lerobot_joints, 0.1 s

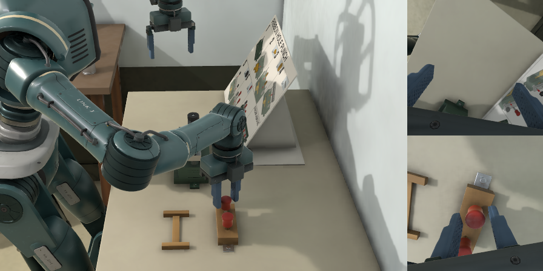R joints 68 45 -87 100 -107 80 116, 447 -202 859, 0 1 -100, 87 49 0, 37. L joints 92 85 -94 129 89 -88 -26, 323 338 992, -1 0 -100, 94 34 -1, 110. Torso joints 436. Base. Camera 356 -1261 1673, 3 85 -52, 100 -4 0
{"right_j1.pos": 67.9, "right_j2.pos": 45.3, "right_j3.pos": -87.1, "right_j4.pos": 99.8, "right_j5.pos": -107.3, "right_j6.pos": 79.8, "right_j7.pos": 116.1, "right_grip.pos": 34, "left_j1.pos": 91.6, "left_j2.pos": 84.7, "left_j3.pos": -94.2, "left_j4.pos": 129.5, "left_j5.pos": 88.9, "left_j6.pos": -88.2, "left_j7.pos": -25.6, "left_grip.pos": 100, "t1.pos": 436.1, "forward.pos": 0.0, "left.pos": 0.0, "turn_left.pos": 0.0}

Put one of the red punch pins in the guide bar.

{"right_j1.pos": 67.9, "right_j2.pos": 45.4, "right_j3.pos": -87.1, "right_j4.pos": 99.9, "right_j5.pos": -107.4, "right_j6.pos": 79.8, "right_j7.pos": 116.1, "right_grip.pos": 18, "left_j1.pos": 91.6, "left_j2.pos": 84.7, "left_j3.pos": -94.2, "left_j4.pos": 129.5, "left_j5.pos": 88.9, "left_j6.pos": -88.1, "left_j7.pos": -25.6, "left_grip.pos": 100, "t1.pos": 436.2, "forward.pos": -0.1, "left.pos": 0.0, "turn_left.pos": 0.0}
